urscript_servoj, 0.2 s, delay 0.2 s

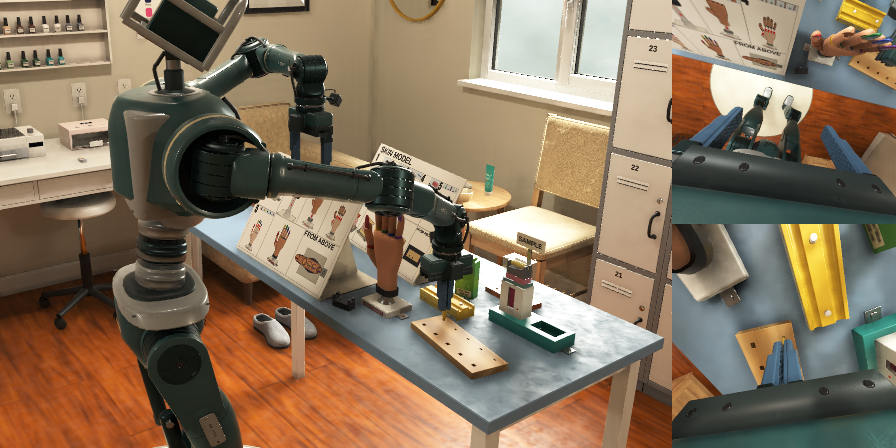R joints 81 16 -114 54 99 -64 -54, 576 -151 56, 0 -1 -100, 100 2 0, 2. L joints 112 30 -90 118 -68 91 -79, 336 65 356, 0 0 -100, 21 -98 0, 110. Torso joints 495. Base. Camera -262 -1443 806, 38 86 -35, 92 -40 1
servoj([1.4174, 0.2791, -1.9955, 0.9385, 1.7195, -1.1119, -0.9356]) # right
rq_move(250) # right
servoj([1.9501, 0.5153, -1.5702, 2.0573, -1.1888, 1.5814, -1.3831]) # left
rq_move(1) # left
set_torso([0.495])
set_base([0.000, 0.000, 0.0000])

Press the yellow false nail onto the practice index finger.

servoj([1.5698, 0.3358, -2.0059, 1.0796, 1.7722, -1.1945, -0.5887]) # right
rq_move(255) # right
servoj([1.9515, 0.5154, -1.5691, 2.0561, -1.1868, 1.5829, -1.3841]) # left
set_torso([0.494])
set_base([0.000, 0.000, 0.0002])
